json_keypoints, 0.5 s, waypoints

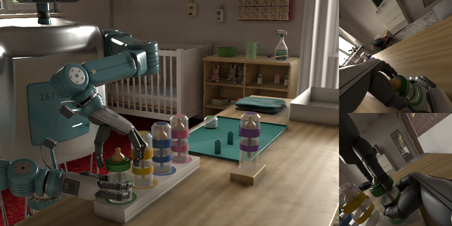R 507 -50 875, 6 96 -26, 100 -6 0, 48, tips 15 13 125, 21 75 125, 4 76 125. L 506 -48 933, 0 0 -100, -57 -82 0, 68, tips 16 -5 124, 21 -88 125, 4 -89 125. Base. Camera 1260 -578 1291, -71 66 -25, 68 73 -1
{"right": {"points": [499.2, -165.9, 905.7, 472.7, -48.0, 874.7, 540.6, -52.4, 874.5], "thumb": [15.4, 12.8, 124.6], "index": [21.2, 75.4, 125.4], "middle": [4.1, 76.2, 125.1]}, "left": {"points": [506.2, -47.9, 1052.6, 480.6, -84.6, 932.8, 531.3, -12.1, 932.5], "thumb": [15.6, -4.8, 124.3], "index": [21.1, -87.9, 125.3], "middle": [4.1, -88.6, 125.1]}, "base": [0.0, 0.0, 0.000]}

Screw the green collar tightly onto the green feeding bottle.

{"right": {"points": [499.2, -165.7, 905.5, 479.9, -48.3, 874.5, 533.3, -51.8, 874.3], "thumb": [17.7, 53.8, 112.6], "index": [20.1, 49.2, 117.7], "middle": [4.9, 60.5, 121.1]}, "left": {"points": [506.1, -47.9, 1052.6, 486.7, -83.9, 932.8, 525.3, -12.7, 932.5], "thumb": [15.6, -9.8, 124.3], "index": [21.1, -82.9, 125.3], "middle": [4.1, -83.6, 125.1]}}
